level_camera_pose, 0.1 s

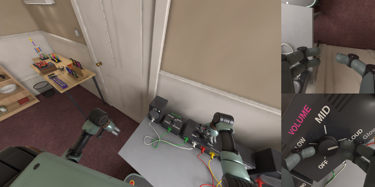R 472 717 279, 0 100 0, 16 0 -99, 47, tips 0 -33 132, 12 31 133, -12 31 133. L -190 639 285, 8 99 15, -87 0 50, 27, tips 0 22 130, 12 -22 131, -12 -22 130. Base. Camera 815, 0 70 71, 100 0 0
R618679320500600500516500401047t500500500i500500500m500500500 L453660321508599515413500550027t500500500i500500500m500500500 B500500500

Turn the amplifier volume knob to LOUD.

R617675318500600500517500401055t500497503i500508505m500508505 Lt500501500
